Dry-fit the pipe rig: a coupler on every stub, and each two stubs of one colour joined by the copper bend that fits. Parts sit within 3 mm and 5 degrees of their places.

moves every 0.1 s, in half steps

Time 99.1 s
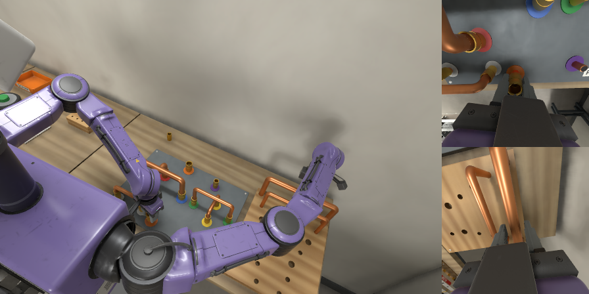C546 R605687376500600500543500590037e552627311 L466707354500600500578500438028e407616400

R497522499 L500520500
hold
hold
R502500499500500500462
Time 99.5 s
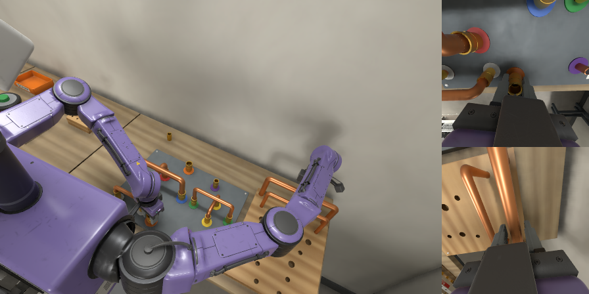C546 R605689376500600500543500590037e552628311 L466709353500600500578500438028e407617401

hold
hold
hold
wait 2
L498502501500500500515
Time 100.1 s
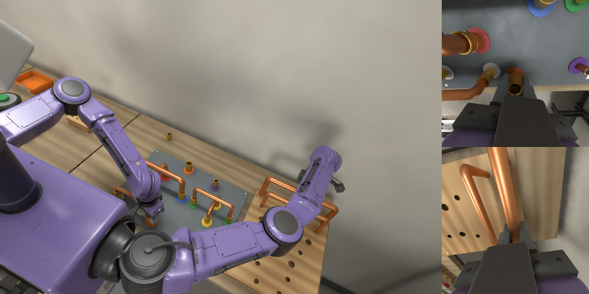C546 R605689376500600500543500590021e552628311 L466709353500600500578500438028e407617401

hold
hold
hold
R500484500e501502497 L500486500
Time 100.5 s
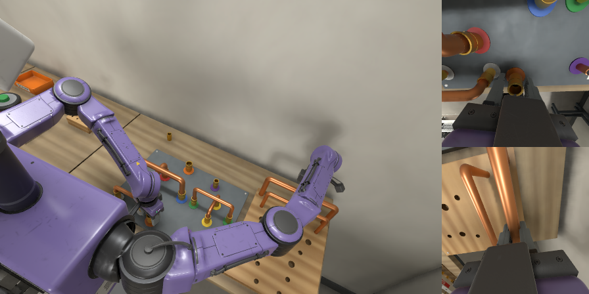C546 R605689376500600500543500590021e552628311 L466709354500600500578500437043e407617401

R500458500 L500462500
R498430501 L500432500e487456502
R498412501 L499408498e481444502
R498406501 L497394504e476438500
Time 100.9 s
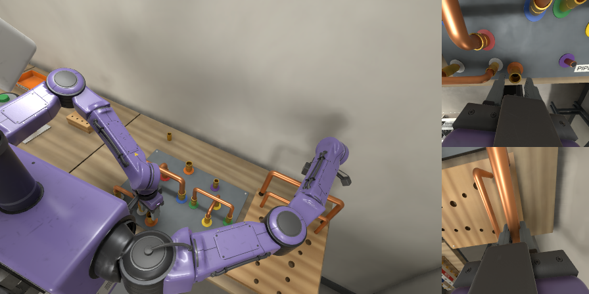C546 R605677376500600500543500590021e553625310 L466696354500600500578500438043e405610401

R498406501 L498390510e470438501
R496410500 L499400531502498499493e461444503
R494410501500502500500 L501418557503496496500e451460510
R479412501500508500500 L500444584505494496500e445478515
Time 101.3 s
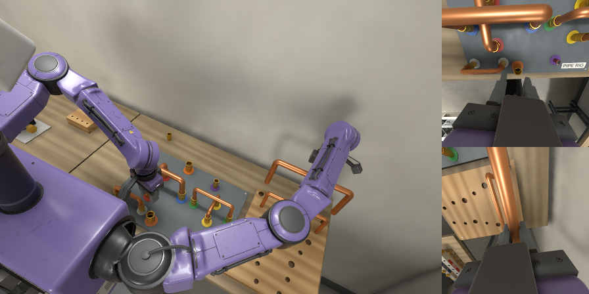C546 R604658376500600500545500589021e552617311 L466678363502600502579499439036e395599403

R453418504500518500500 L500470602506494495500e446492517
R424440507500526500500 L499490611509492496500e451508519
R401472507500534500500 L500500613509492496500e453512518
R387500505501540502500 L501502615509492496500e457514516
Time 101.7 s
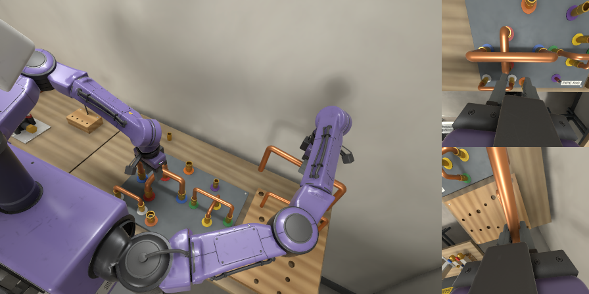C546 R591651377501600500559499581021e554615305 L466677381505600506582500442036e389600405

R380516504499542503500 L501502615509492496500e462516513
R376518505499542503500 L500502613509492496500e466516512
R375520508499542503500 L498504614508492494500e474520510
R375520508501542502500 L498504614508492494500e476520509
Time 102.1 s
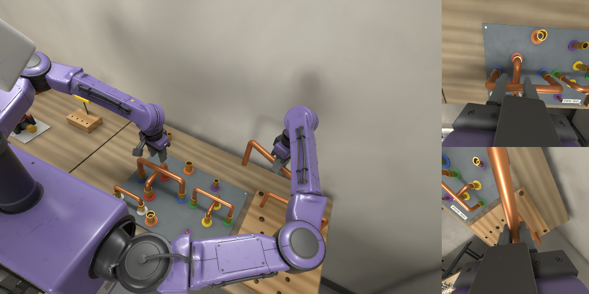C546 R569654379501600500579499561021e555615297 L467677402507599511585500447036e382604407

R375522506501544502500 L499504615508492494500e479520508
R375522506499544503500 L500502613509492496500e487520506
R376520505499544503500 L500502613509492496500e494520505
R377520507499542503500 L500502613511492495500e495520504
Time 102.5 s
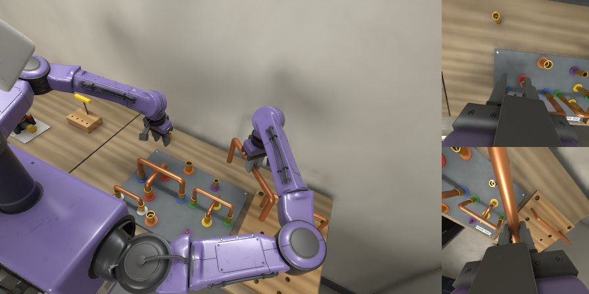C546 R547658380501600500593499537021e555614297 L467678423509598516587500451036e380608409

R375520508501542502500 L501502615511492495500e502522504
R375520508501542502500 L501502615509492496500
R375520506500542500500 L503502614509492496500
R376520505498544501500 L502506612509494496500
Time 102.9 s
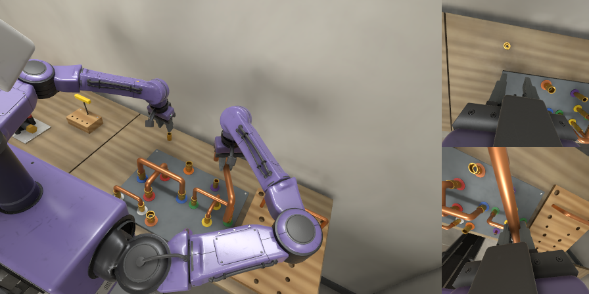C546 R524662381501600500599499510021e554612302 L467679444511597522590500455036e381611409

R376520505499544503500e484486554 L501512610511494495500e522530500
R377520507501542502500e480488560 L501530601509494496500
R375520508501542502500e475484565 L503556585509494496500
R377520507500542500500e469478570 L502580561
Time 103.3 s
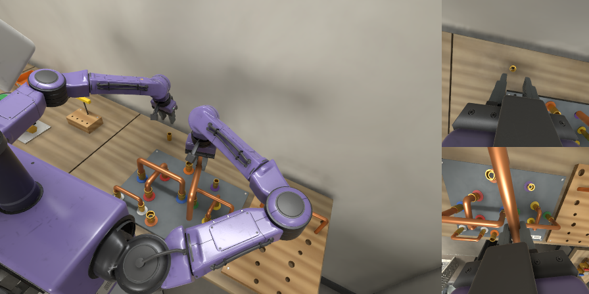C546 R502666383501600500598499482021e551609313 L467686462512596527591500459036e387618409

R377520507501542502500e462476573 L500596533
R387518505501538502500e460482570 L502594513503498496500
R404514503501532502500e462486560 L503580501
R435508502501522502500 L504554498
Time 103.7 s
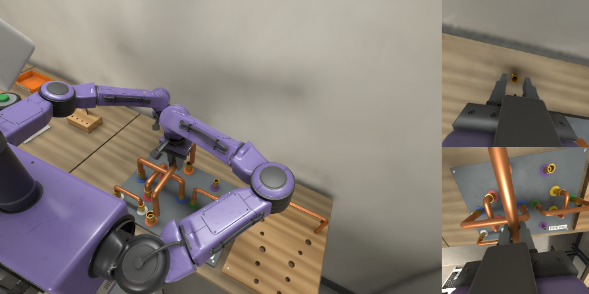C546 R483669384501600500592499460021e544605325 L467702465513595528592500460036e391627408

R467504500 L503528496
hold
R499500498
hold
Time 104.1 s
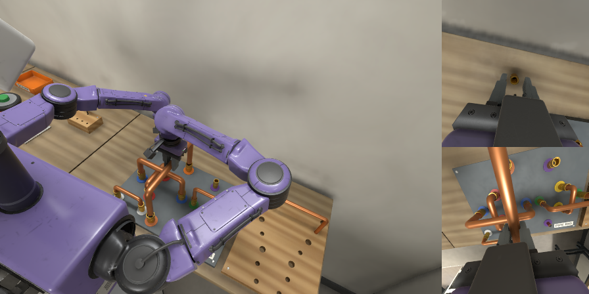C546 R481670384500600500590500457021e542605328 L468704465513595528592500460036e391629407

hold
hold
R499504498 L500516500
R498512496 L500532500
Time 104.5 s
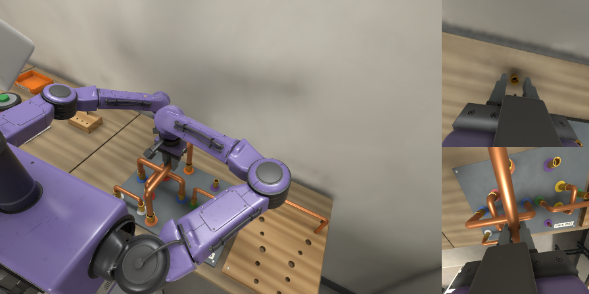C546 R480670384500600500590500457021e542605328 L467706465513595528592500460036e392629407

R497518495500502500500 L500544500
R498522496 L500546500
R499524498 L500544500
R500524500498500501500 L499538498
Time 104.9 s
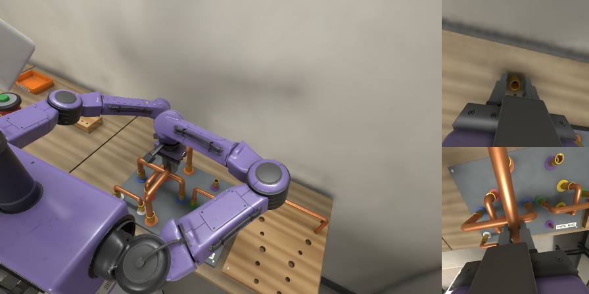C546 R480675384500600500590500457021e542606328 L468714465513595528592500460036e394633406

R500516500 L499524498
hold
hold
L500500500500502500464
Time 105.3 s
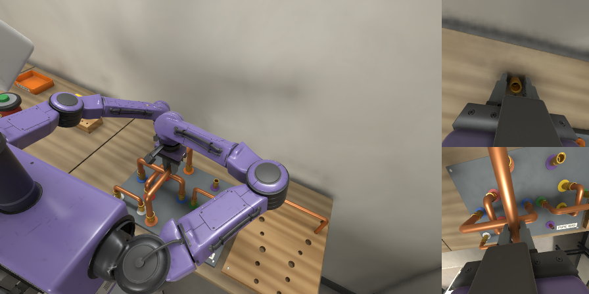C546 R480676384500600500590500457021e542607329 L467716465513595528592500460036e395635405

hold
hold
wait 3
R499504498500500500517
hold
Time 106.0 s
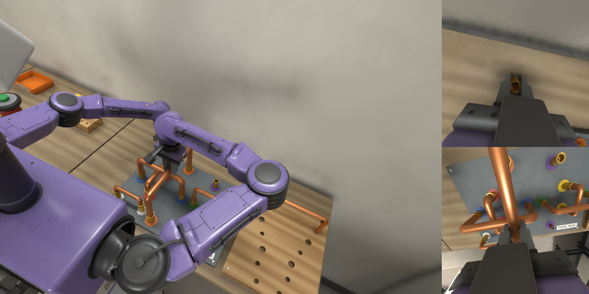C546 R480676384500600500590500457032e542607329 L467716465513595528591500459021e395635405

hold
hold
R500490500 L500482500
R500472500e500492496 L500454500e486480509
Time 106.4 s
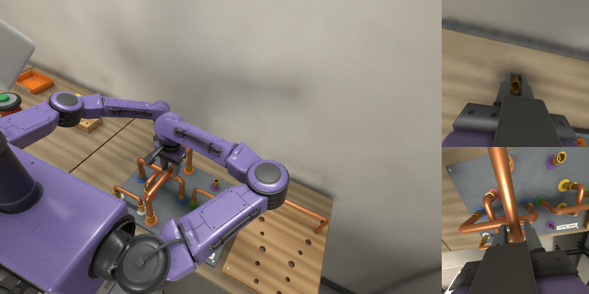C546 R480676384500600500590500457038e542607329 L467715465513595528591500459021e395634405

R504448500500498500493e502480490 L500418500e478460515
R510430498500496500500e503472483 L500392500e478448515
R526436494500490500500e511476473 L499378498e478438515
R550462489500480500500e521496461 L500372496e482438509
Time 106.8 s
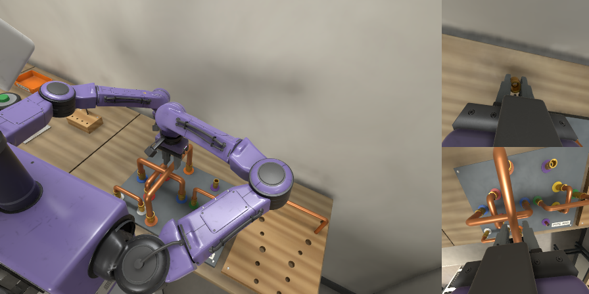C546 R482665383500600500591500459031e543603326 L468698465513595529591499459021e390626408

R572488488500472500500e533516449 L504376485e482438504
R582506486500470500500e536528445 L512384465e485438501
R586512486500470500500e533530444 L519404438499498503500e485442496
R584514485499468498500e530530446 L523428409e487448495
